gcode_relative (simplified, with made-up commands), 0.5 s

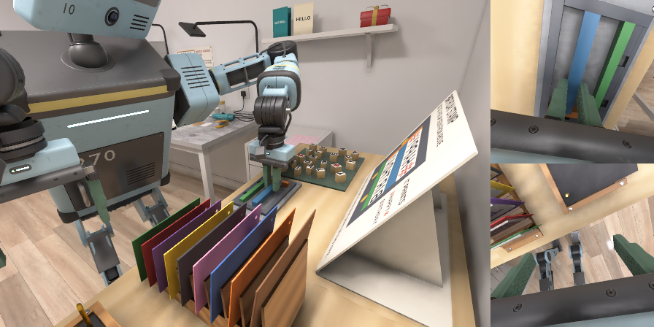R 406 -159 161, -1 0 -100, 0 -100 0, 110. L 391 298 36, -3 1 -100, -98 -21 2, 15. Base. Camera 785 -124 366, -70 59 -41, 67 74 -7

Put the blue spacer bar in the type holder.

T2 G91 G1 X-0.1 Y-0.1 Z-5.7 A0.0 B0.0 C0.0 S6.8
